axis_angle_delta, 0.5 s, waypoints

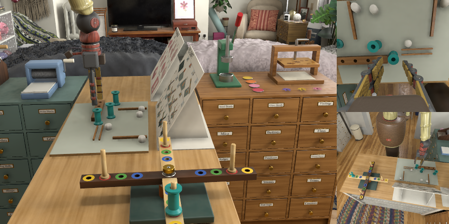R 430 379 117, 0 1 -100, 2 -100 -1, 52. Base. Camera 659 -956 574, 3 93 -37, 100 -4 -1

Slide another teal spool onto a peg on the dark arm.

position: 0.2 -0.2 -4.1; rotation: -0.75 0.65 0.09 0.3; gripper: 2.6
base: 0.0 0.0 0.0
